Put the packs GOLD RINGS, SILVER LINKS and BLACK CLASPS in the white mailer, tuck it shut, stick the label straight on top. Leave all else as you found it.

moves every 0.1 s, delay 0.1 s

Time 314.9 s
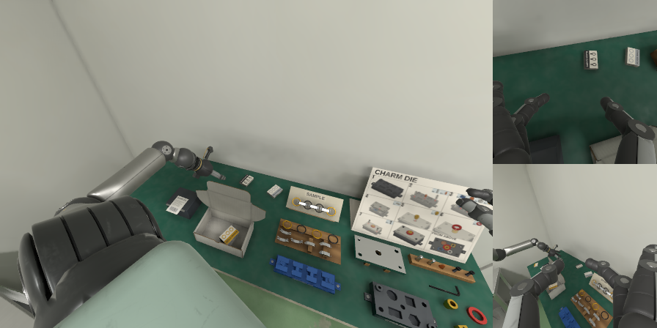C542 R594565293446507584584510553032t500474645i523601631m500524646r477601631e613605175 L462661407536581546579499439080t500550645i523398629m500452646r477398629e395601307

L542526523496498504500
L544527524495499504500e560519531
L547528525495499504500e568516530
L547527523495499505500
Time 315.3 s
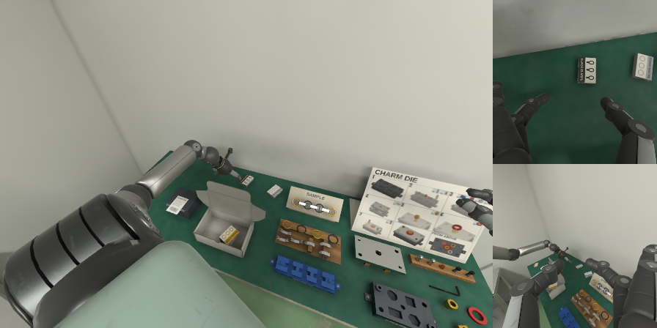C542 R594565292446507584584510553032t500474645i523601631m500524646r477601631e613605175 L480674419531586541581499441080t500550645i523398629m500452646r477398629e416607323

L539521520496499504500
L526513513498499503500
L511505504
L502500499500500500500
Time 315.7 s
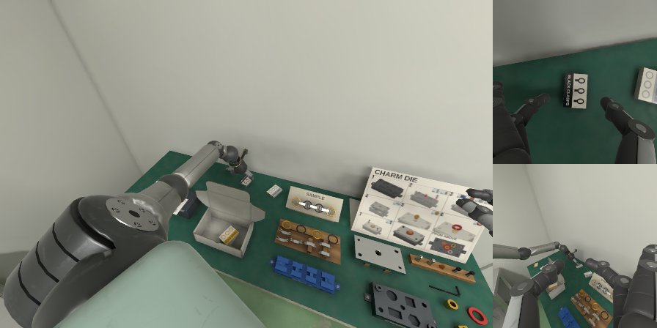C542 R594565292446507584584510553032t500474645i523601631m500524646r477601631e612605174 L493683426525590536582500443080t500550645i523398629m500452646r477398629e439607332

hold
hold
hold
hold
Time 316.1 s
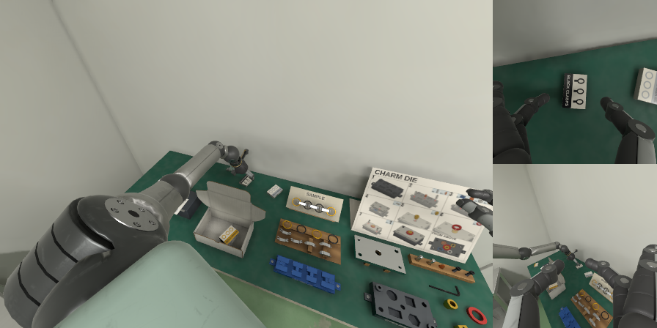C542 R594565292446507584584510553032t500474645i523601631m500524646r477601631e613605175 L494683427525590536582500443080t500550645i523398629m500452646r477398629e441607333

R500500500
hold
hold
R500499498 L501506500t500499500m500501500
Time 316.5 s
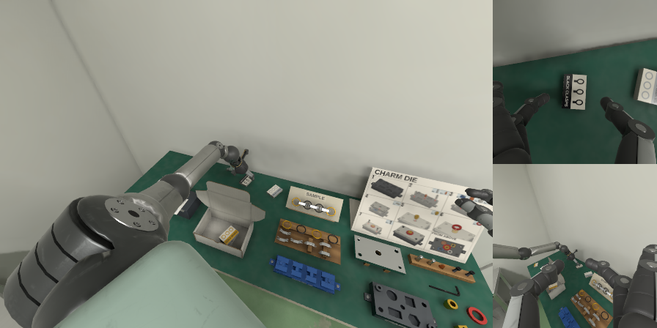C542 R594565293446507584584510553032t500474645i523601631m500524646r477601631e612605175 L494683427525590536582500443080t500550645i523398629m500452646r477398629e441607333

L502513501t500496500m500505500
L503518502t500492500m500508500
R500499499 L504519503t500489500m500511500
L503518502t500490500m500511500
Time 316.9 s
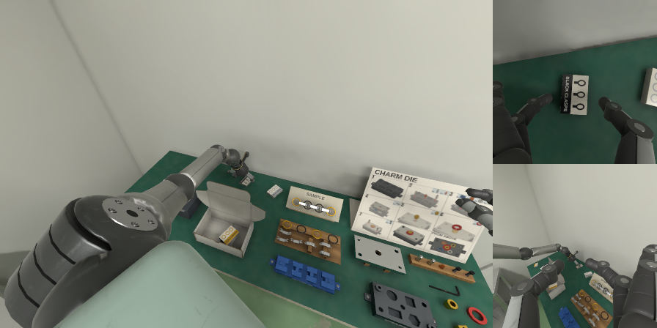C542 R594565293446507584584510553032t500474645i523601631m500524646r477601631e612605175 L495690428525590536582500443069t500545645i523398629m500458646r477398629e445607334

L502514502t500492500m500512500
L500507500t500491500m500511500
Lt500490500m500505500
L500499498t500499500m500501500
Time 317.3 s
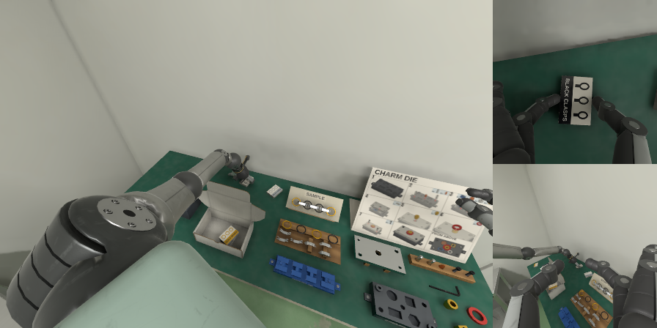C542 R594565293446507584584510553032t500474645i523601631m500524646r477601631e612605175 L495695429525590536582500443047t500535645i523398629m500470646r477398629e451606335

Lt500497499i500503502m500507498r500503502
Lt500494498i500505504m500514496r500505504
Lt500492498i500506505m500515496r500506505
Lt500490498i500506505m500516496r500506505
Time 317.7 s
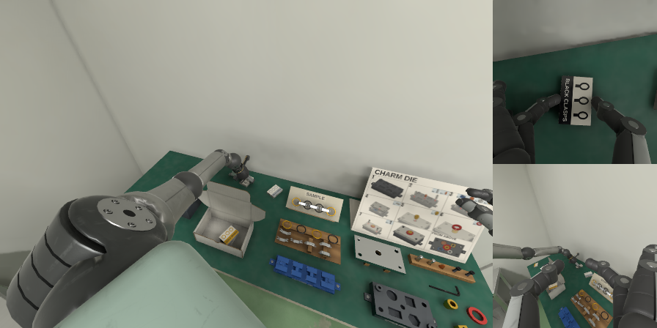C542 R594565293446507584584510553032t500474645i523601631m500524646r477601631e612605175 L495695429525590536582500443045t500534644i523401632m500471646r477401632e451606335

Li500506505r500506505
Li500507504m500515497r500507504
Li500507504r500507504
Li500507504r500507504
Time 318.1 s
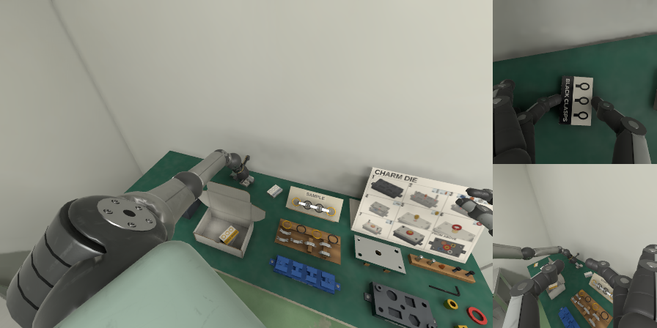C542 R594565293446507584584510553032t500474645i523601631m500524646r477601631e612605175 L495695429525590536582500443045t500534644i523410638m500472646r477410638e451606335

Li500506503r500506503
L499498498i500505503r500505503
Li500505503r500505503
L499498498
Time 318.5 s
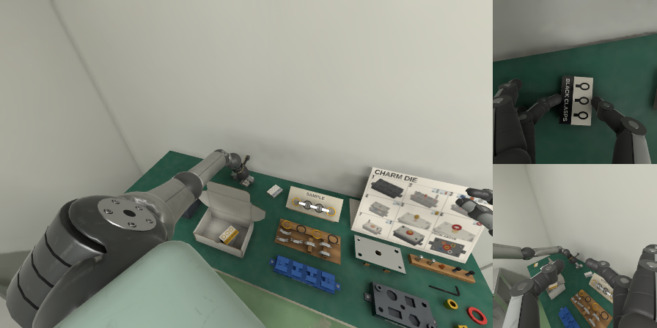C542 R594565293446507584584510553032t500474645i523601631m500524646r477601631e612605175 L495695429525590536582500443045t500534644i523416642m500472646r477416641e451607335

Li500504503r500505503
Li500504502r500505503
hold
L500491498
